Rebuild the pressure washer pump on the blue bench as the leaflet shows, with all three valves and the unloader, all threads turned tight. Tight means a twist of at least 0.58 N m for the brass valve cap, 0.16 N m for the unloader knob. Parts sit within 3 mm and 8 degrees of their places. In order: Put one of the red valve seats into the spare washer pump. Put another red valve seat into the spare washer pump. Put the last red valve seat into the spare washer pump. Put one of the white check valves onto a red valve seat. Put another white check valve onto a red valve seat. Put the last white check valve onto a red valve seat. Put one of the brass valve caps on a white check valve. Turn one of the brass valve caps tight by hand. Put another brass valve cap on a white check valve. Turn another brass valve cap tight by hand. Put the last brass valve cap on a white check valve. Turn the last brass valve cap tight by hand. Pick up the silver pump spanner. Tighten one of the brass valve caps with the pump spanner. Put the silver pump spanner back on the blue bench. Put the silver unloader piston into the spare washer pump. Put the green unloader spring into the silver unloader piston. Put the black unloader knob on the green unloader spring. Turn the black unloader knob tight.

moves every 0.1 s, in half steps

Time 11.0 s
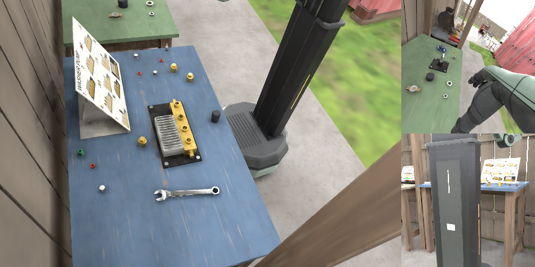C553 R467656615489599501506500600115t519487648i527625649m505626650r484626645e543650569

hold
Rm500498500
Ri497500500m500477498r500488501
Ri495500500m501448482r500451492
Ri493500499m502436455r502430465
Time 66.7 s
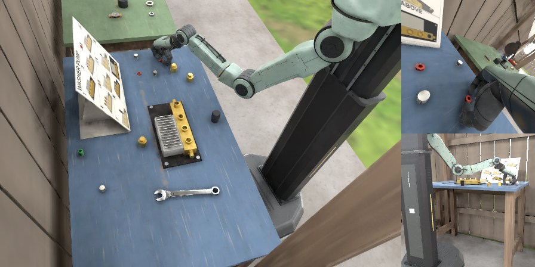C553 R477737540495600503427494568014t522533629i523580631m508553589r487548580e572699470

R500508500t500505500i500495500
hold
Ri501495500
R500506500500498500500i501495500
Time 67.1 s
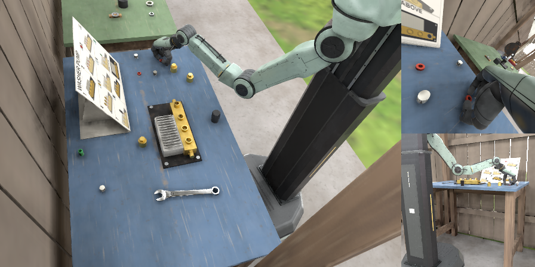C553 R477738540495600504427494568007t522537628i524574631m508553589r487548580e572699470

Ri501495500
Rt500502500i500495500
R500506500t500499500i500499499
Rt501502499i501497498m500500499r500500498
Rt501506497i501494496m500500496r500500496
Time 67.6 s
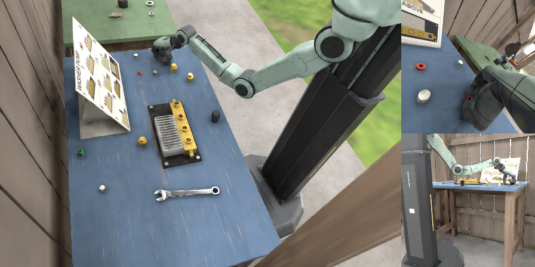C553 R477738540495600503426494567005t522538628i524570630m508553589r487548579e572699470

Rt501507497i501493496
R500504500500498500500t501508498i501492497m500500496r500500496
Rm500500496r500500497
Rm500500496r500500497
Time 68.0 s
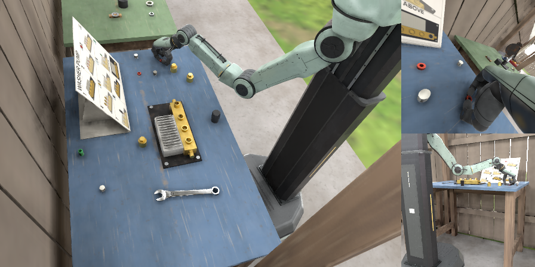C553 R477738540495600503426494567004t522538628i524570630m508553584r487548575e572699470

Rt501508497m500500496r500501497
R500502500
R500498500m500500496r500501497
R500490500
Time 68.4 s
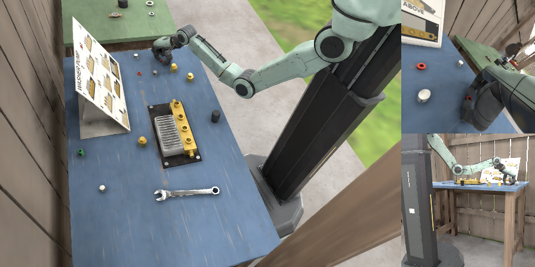C553 R477738540495600503426494567004t522538628i524569631m508553579r487549571e572699470

R500482500m500501497r500501497
R500476500
R502476499
R500478500r500502499
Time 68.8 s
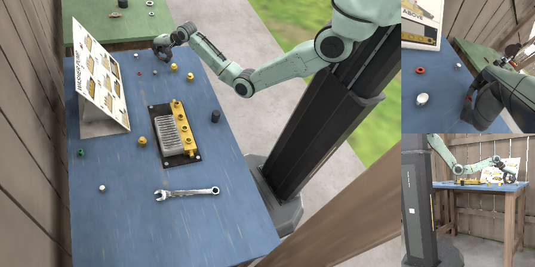C553 R477734540495600504426494567004t522538628i524569631m508554576r487550568e571699470

R500484500
R500490500
hold
hold
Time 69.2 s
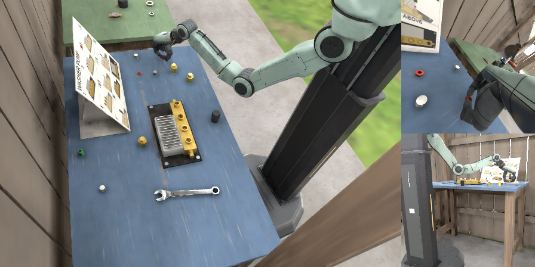C553 R477731540495600503426494567004t522538628i524569631m508554576r487552567e571698471

hold
R501492497
R502482492501500502500
R507472476505498504500
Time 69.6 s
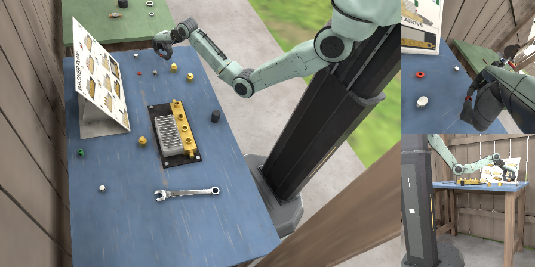C553 R477728539494600504426493567004t522538628i524569631m508554576r487552567e571698470

R514468456508498510500
R522462436508496514500
R526458422510494518500
R526456415511494519500
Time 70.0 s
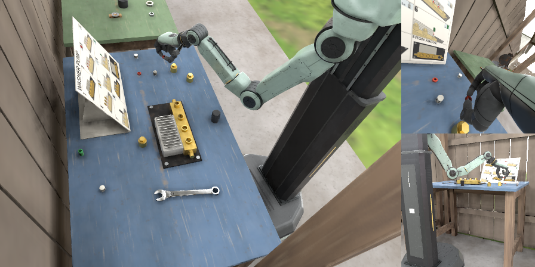C553 R480720527484598510425481564004t522538628i524569631m508554576r487552567e580706461

R528456409511494519500
R530458406508494518500
R529462404507494517500
R528468402505494513500
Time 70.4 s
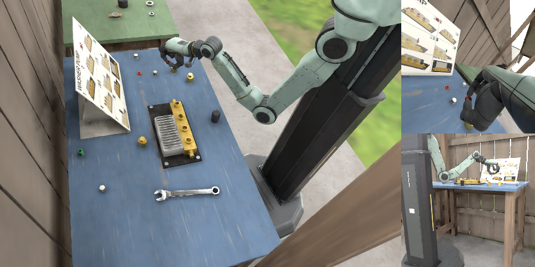C553 R487710504468593517427464558004t522538628i524569631m508554576r487552567e593713448

R528472402501492511500
R528476402498492508500
R530482401497492506500
R529486400496492502500
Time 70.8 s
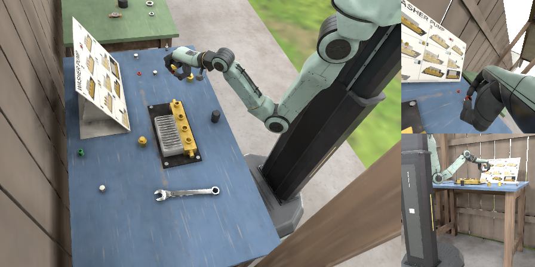C553 R494705482462591515426460554004t522538628i524569631m508554576r487552567e605716440

R527488399496492500500
R527492399494490497500
R527498400493490495500
R527502399493490492500
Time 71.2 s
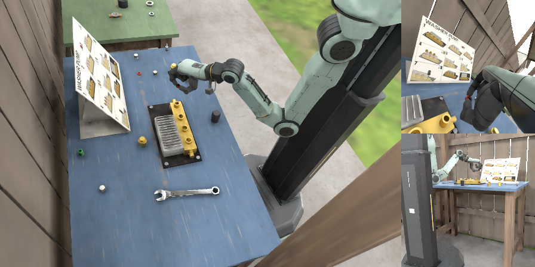C553 R500703460463592510422463551004t522538628i524569631m508554576r487552567e613716436

R527506399494490489500
R525512400495490487500
R525518400495490482500
R523522401496490480500
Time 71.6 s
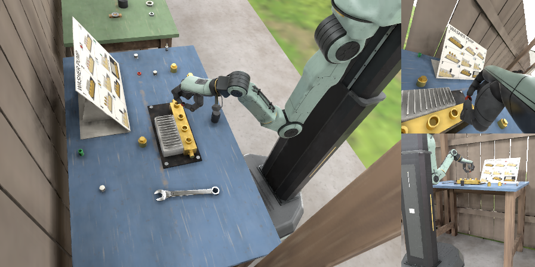C553 R505706441470595506417471547004t522538628i524569631m508554576r487552567e614716435

R521528402496490477500
R520534404497490474500
R521536409497492474500
R518536421498492476500
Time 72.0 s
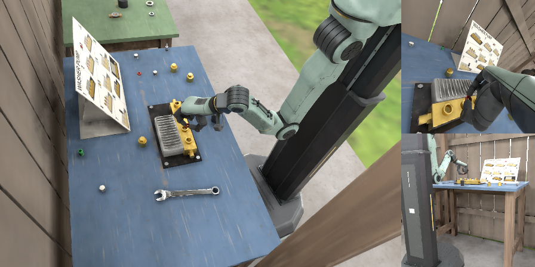C553 R511713420486599503410486542004t522538628i524569631m508554576r487552567e609716432

R512536439499494482500
R508536464499496489500
R502532487
R499520498
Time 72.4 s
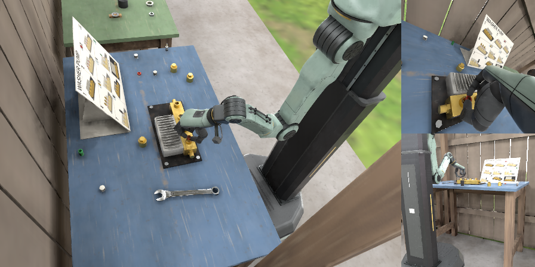C553 R513721411495600503408494539004t522538628i524569631m508554576r487552567e608716431

hold
hold
hold
R502502499
R503506501499500498500
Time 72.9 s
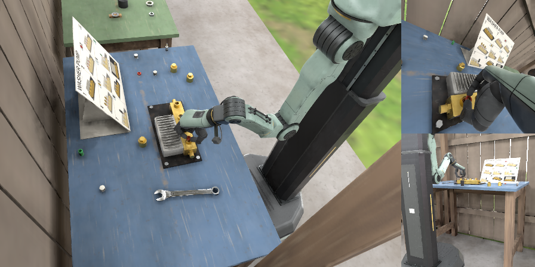C553 R513721411495600502408494539004t522538628i524569631m508554576r487552567e609716431

R501508502
R500506500
R499504498
hold
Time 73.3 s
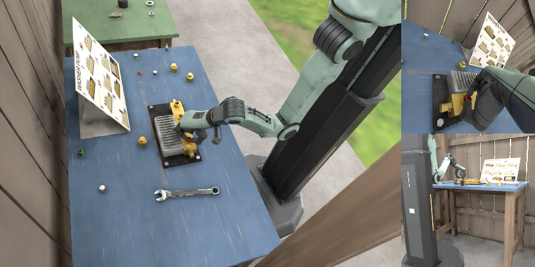C553 R513723411496600502408495539004t522538628i524569630m508554576r487552567e609716432

hold
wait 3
R500500500500498500500t501504498i501496498
R500502500t500499500i500499500
Ri500501500
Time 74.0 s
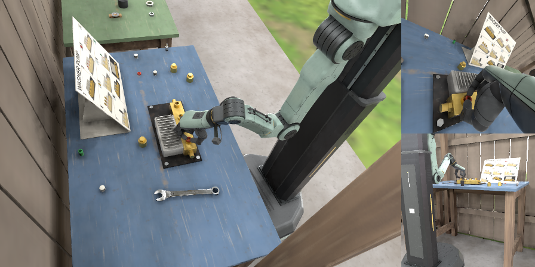C553 R513723411496600502408495538005t522538628i524569630m508554576r487552567e610716432

Rt500499500
R500502500500498500500t500499500i500502500
Rt500498500i500502500
Rt500494501i499507500m500500501r500500501
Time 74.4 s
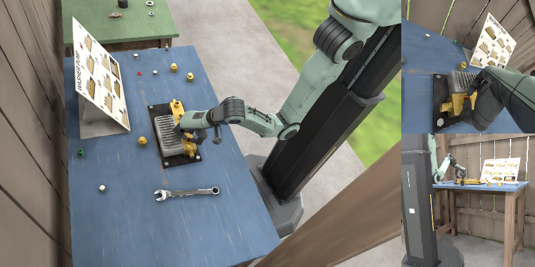C553 R513723411495600502407495537007t522536628i524571630m508554576r487552567e610716432

R500498500t500492502i498510500m500499506r500498505
R500490500t500493501i499507500m500500507r500499506
R499480503t500498500m500500507r500499506
R496466509499502503500t500502499m500500507r500499506
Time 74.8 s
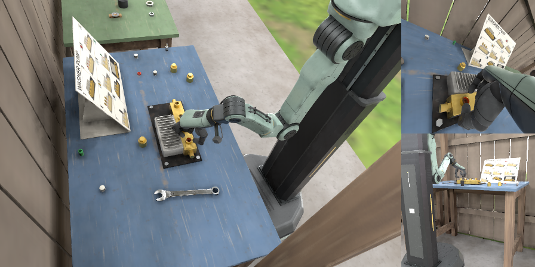C553 R513721411496600502407495537018t522529629i523580630m508553582r487551572e609716431

R493456520500504504500t500501500m499499506r500498507
R483464548500508512500t500503499i500496499m500499503r500498503
R474478578499510519500t500502500i500500501m500500502r500499502
R471492593501512522500t500503499i500498499m500501500
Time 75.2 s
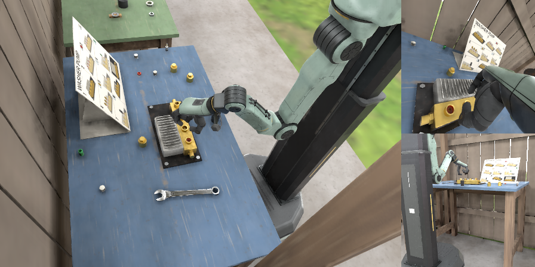C553 R509713421487599501410488542014t522532628i523578630m508552589r487548579e608716432

R468498600502514524500t500501500i500502500m500500501r500500501
R466500601500516525500i500501500
R468500600502516524500t500500501
R468494600503518521500
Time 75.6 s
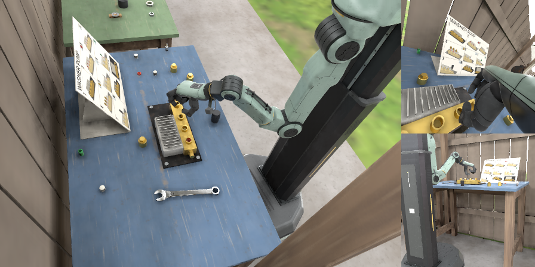C553 R502713441473596503417475550013t522533628i523579630m508552590r487548579e615716435

R466488601502522520500
R465480599501524515500
R466474596501526511500
R465466594500528509500
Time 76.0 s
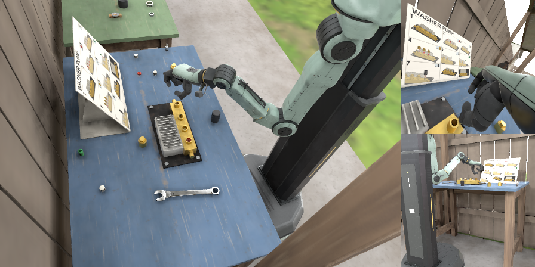C553 R493708465462592509432465564013t522533629i523579630m508552590r487548580e609716436

R465462594499528507500
R460466593496528502500
R453476592496530497500
R442494589497530490500
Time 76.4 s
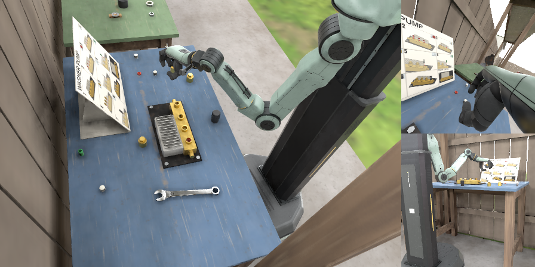C553 R486702483462592514445466576013t522533629i523579630m508552590r487548580e591713441

R433512582494528485500
R432528567492524482500
R435540556491520480500
R440544544491518480500
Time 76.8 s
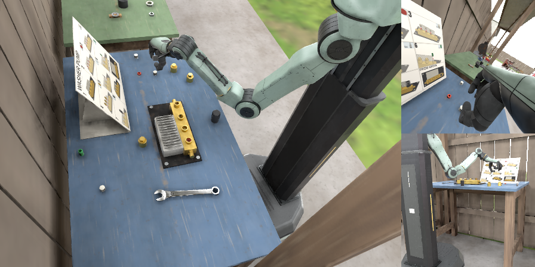C553 R471707501479597514458478588013t522533629i523579630m508552590r487548580e570704449

R445544537492516482500
R448546533491514484500
R452548533491514484500
R457548530492512486500
